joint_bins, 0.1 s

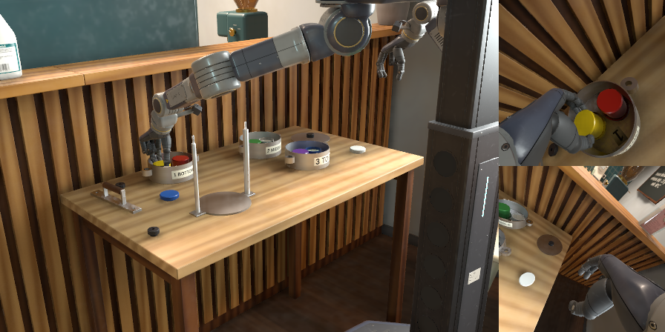R joints 77 42 -54 125 45 -103 10, 401 -318 256, 0 0 -100, 100 0 0, 53, tips 15 13 124, 24 81 125, 6 81 125, -10 40 66, -22 39 59. L joints 58 72 -105 52 87 -31 -4, 610 440 52, 0 0 -100, -100 0 0, 48, tips 15 -13 124, 24 -76 125, 6 -76 125, -10 -43 56, -22 -42 51. Torso joints 622. Base. Camera -787 1049 579, 78 -52 -34, -56 -83 -2

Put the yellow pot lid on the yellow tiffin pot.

128 128 128 128 128 128 128 140 128 128 128 128 128 128 128 128 128 128 128 128 128 128 128 128 128 128 128 128 128 128 87 128 135 129 129 124 128 128 125 129 128 128 128 128 128 128 128 128 128 128
